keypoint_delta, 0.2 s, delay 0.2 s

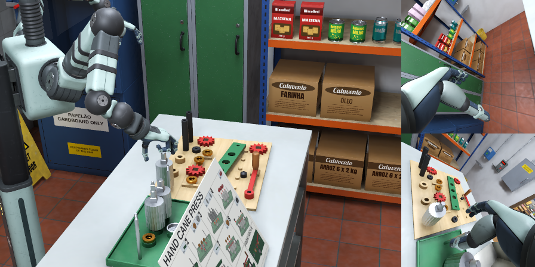R -142 826 1441, 3 99 15, 91 -8 40, 66, tips 13 0 104, 20 79 105, 5 79 105, -8 34 56. L -313 766 2249, 0 100 0, -87 0 -50, 81, tips 13 10 103, 18 -89 104, 3 -89 105, -11 -90 102. Base. Camera 1013, -1 47 88, 100 3 0

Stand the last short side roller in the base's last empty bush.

R507515583521497429470508507t500500500i500499500m500500500r500500500 L500500500 B500500500
